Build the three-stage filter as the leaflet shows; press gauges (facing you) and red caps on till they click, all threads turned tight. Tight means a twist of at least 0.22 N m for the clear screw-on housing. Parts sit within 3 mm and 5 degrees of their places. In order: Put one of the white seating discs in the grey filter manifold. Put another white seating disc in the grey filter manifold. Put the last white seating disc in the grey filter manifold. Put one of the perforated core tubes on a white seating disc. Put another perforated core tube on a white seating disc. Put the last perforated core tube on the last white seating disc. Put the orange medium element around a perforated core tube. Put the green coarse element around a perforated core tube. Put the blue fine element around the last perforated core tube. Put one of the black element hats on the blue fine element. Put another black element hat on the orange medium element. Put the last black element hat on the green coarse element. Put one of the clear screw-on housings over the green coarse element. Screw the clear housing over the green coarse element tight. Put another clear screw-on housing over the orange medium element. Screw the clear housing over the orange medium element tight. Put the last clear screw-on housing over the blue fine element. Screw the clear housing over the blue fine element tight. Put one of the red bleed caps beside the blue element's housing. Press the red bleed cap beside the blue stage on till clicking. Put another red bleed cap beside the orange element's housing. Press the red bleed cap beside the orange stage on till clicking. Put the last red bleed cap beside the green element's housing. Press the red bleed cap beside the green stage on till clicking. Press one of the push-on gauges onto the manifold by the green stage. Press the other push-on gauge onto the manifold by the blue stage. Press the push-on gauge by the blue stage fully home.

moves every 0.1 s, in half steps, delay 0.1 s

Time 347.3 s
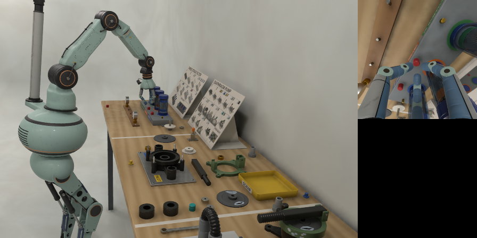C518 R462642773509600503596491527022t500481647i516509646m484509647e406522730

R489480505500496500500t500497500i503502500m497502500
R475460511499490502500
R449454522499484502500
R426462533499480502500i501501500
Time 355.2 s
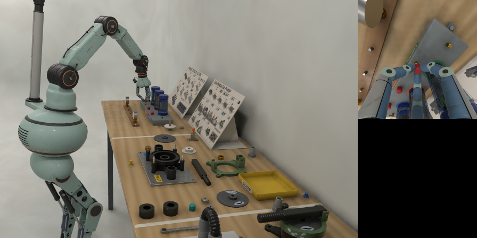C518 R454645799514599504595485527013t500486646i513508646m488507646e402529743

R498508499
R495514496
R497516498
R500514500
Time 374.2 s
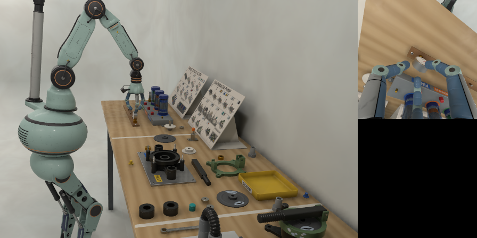C518 R448641721500600500473500596038t500473647i523513646m477514646e398509708

R498540499
R500526500500500500500
R500514500
R500506500
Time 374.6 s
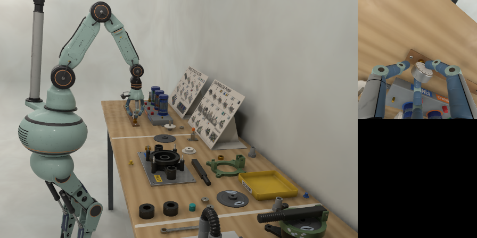C518 R448648721500600500473500596038t500473647i523513646m477514646e403512709

R500502500
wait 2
Rt500505500i496498500m504497500
hold
Rt500505500
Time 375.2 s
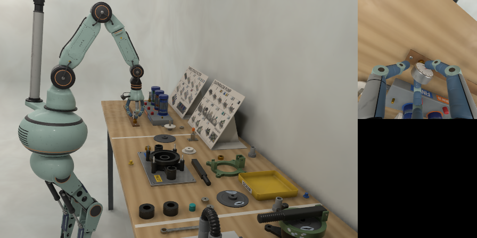C518 R448648721500600500474500596035t500475647i522512646m478513646e403512709

Rt500505500i496498500m504498500
Rt500505500i496498500m504498500
Rt500505500m504498500
Rt500505500i496498500m504498500
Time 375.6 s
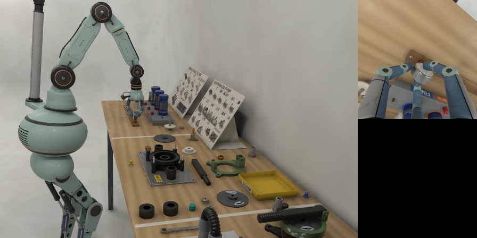C518 R448648721500600500474500596024t500481647i518510646m482510646e403512709

Rt500501500i500500501m504498500
Rt500504498i494497497m506497497
Rt500512494i484491491m515491491
Rt500518490i476487484m522487485
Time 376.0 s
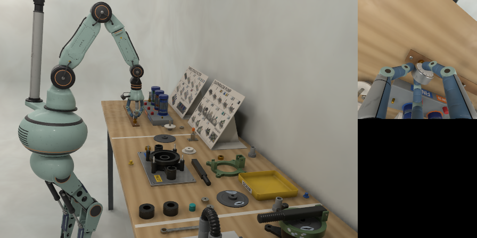C518 R448648721500600500474500596020t500484646i517509647m484509647e403512709

Rt500513493i481490489m517490489
Rt500510495m518492490
hold
Rm519493490
Rt500510495i481492490
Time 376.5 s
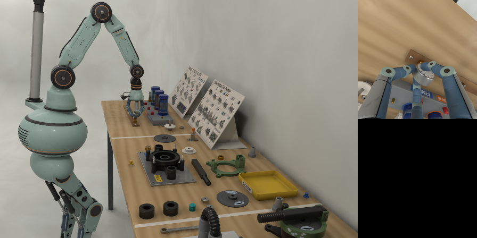C518 R448648721500600500474500596015t500487645i515507645m485507645e403512709

Rt500511494i480492489m520492489
R500496500
R500474500m520492489
R504448501
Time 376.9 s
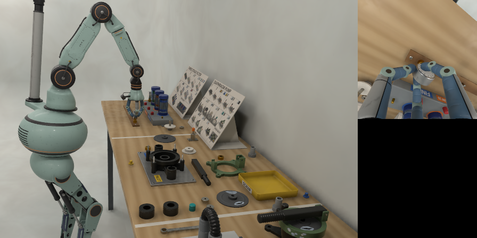C518 R448647721500600500474500596015t500488645i515508645m485507645e401511709

R525430503i479492488
R551426508t500512493i477491486m523491486
R577442514t500514492i474489484m525490484
R595460515m526490484
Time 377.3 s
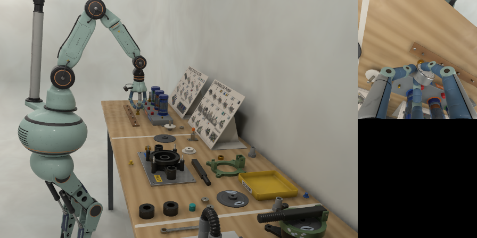C518 R453634722500600500473500596015t500488644i515508645m485507645e396508707

R603476515
R604484517500498500500
R593502516
R578520512
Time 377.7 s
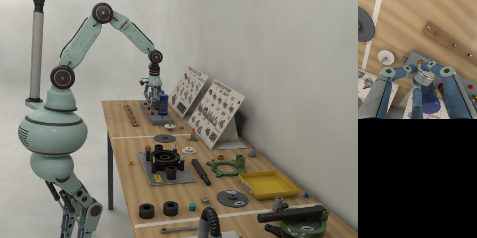C518 R475628725499600500473500596014t500488644i515508645m485508645e407514708

R547532507i473490483m527490483
R519534504
R502528501
R497520500
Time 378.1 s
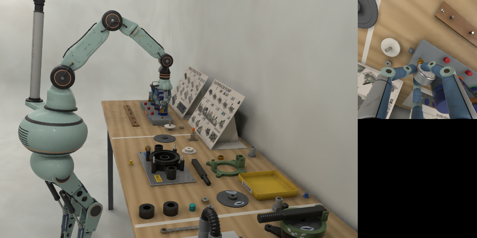C518 R486634727499600500473500596014t500488644i515508645m485508645e417522710

R500512500
R500506500
Rt500512494m527491483
hold
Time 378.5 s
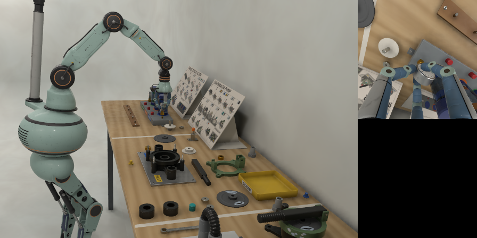C518 R486636727500600500473500596014t500488644i515508645m485508645e418523711

hold
R503506500507492500500i472490482m528490482
R504512498513486502500
R502516497509490501500
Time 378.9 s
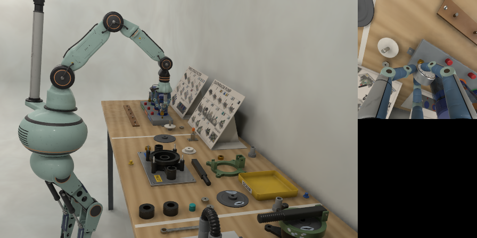C518 R486637727499600503469497595014t500488644i515508645m486508645e419523709

R501516498
R500510500
hold
hold
